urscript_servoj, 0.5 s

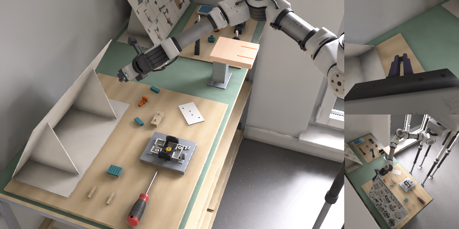R joints 39 102 -116 86 -129 50 90, 968 -60 926, 71 -23 -67, -31 -95 -1, 10. Torso joints 677. Base. Camera 402 960 1841, 25 -67 -70, -94 -34 0
servoj([0.6779, 1.7850, -2.0325, 1.4926, -2.2495, 0.8804, 1.5667])
rq_move(232)
set_torso([0.677])
set_base([0.000, 0.000, 0.0000])

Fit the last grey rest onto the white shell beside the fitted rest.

servoj([0.6407, 1.7975, -2.0265, 1.4876, -2.2091, 1.0852, 1.7222])
rq_move(255)
